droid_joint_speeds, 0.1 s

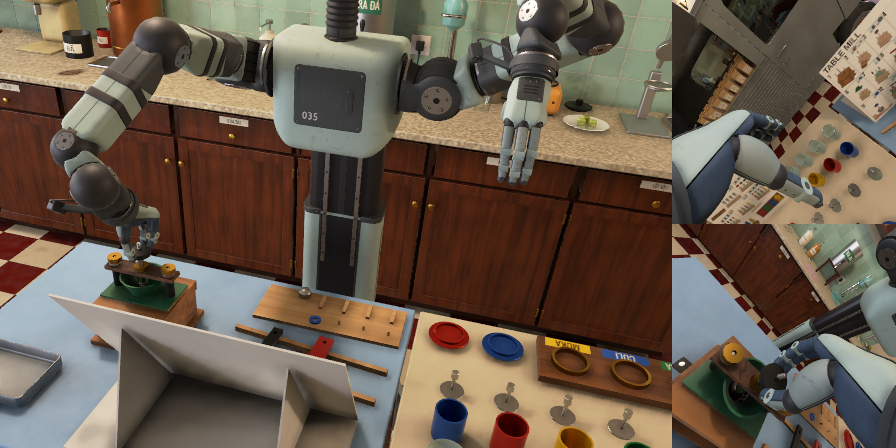R joints 114 2 -17 67 -62 -80 -133, 464 -249 184, -1 1 -100, -100 5 1, 30, tips 13 16 104, 20 59 105, 6 59 105, -8 36 47. L joints 170 61 47 111 79 -16 -47, 438 343 445, 0 0 -100, -100 0 0, 81, tips 13 10 103, 18 -89 104, 3 -89 105, -11 -90 102. Torso joints 815. Base. Camera 1241 282 776, -84 -19 -51, -25 97 6

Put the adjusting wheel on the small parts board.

[0.15, 0.03, 0.06, 0.07, -0.05, -0.13, 0.02, 0.81, 0.000, 0.000, 0.000, 0.000, 0.000, 0.000, 0.000, 0.000, 0.000, 0.000, 0.000, 0.000, 0.00, -0.01, 0.00, 0.00, 0.00, 0.00, 0.01, 0.00, 0.000, 0.000, 0.000, 0.000, 0.000, 0.000, 0.000, 0.000, 0.000, 0.000, 0.000, 0.000, 0.000, 0.000, 0.000, 0.00]
